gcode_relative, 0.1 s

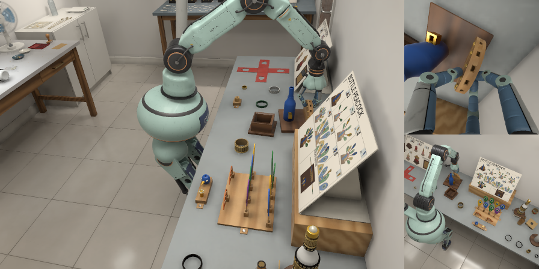R 545 88 877, 0 0 -100, 100 2 0, 18, tips 0 -27 146, 11 7 145, -6 9 145. Base. Camera 400 -1211 1650, -23 77 -59, 97 23 -8

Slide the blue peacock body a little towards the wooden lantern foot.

G91 G1 X0.0 Y0.0 Z0.0 A0.0 B0.0 C0.0 S55.4
M100 (index) 2.0 0.5 -0.2
M100 (middle) -6.0 1.5 -1.2
